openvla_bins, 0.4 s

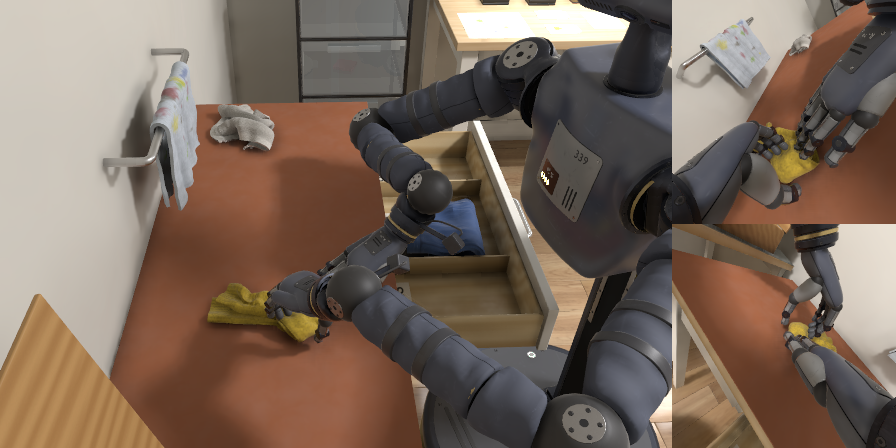R 54 135 1104, -6 79 61, -89 23 -40, 30, tips 55 104 74, 27 144 97, 4 154 102, -18 145 97, -40 123 85. L -48 154 1022, -10 69 72, 62 61 -50, 52, tips 15 -13 124, 21 -80 125, 4 -80 125, -13 -81 122, -28 -83 110. Base. Camera 1550, 0 -77 -63

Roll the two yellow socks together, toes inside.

128 128 128 128 128 128 78 128 128 128 128 128 128 128 128 128 128 128 128 128 128 128 128 136 134 128 128 128 138 128 128 128 128 128 128 128 128 128 128 128 128 128 128 128 128 128 128
